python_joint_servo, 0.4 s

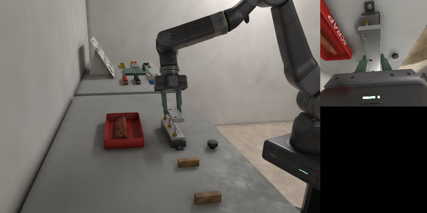R joints 28 39 70 26 77 -107, 548 -216 97, 12 41 -90, -95 30 1, 38. Torso joints 346. Base. Camera 987 510 391, -45 -84 -31, -88 47 2
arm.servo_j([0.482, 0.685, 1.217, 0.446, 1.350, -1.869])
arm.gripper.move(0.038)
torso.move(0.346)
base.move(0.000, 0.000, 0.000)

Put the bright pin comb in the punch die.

arm.servo_j([0.481, 0.686, 1.219, 0.447, 1.347, -1.869])
arm.gripper.move(0.000)
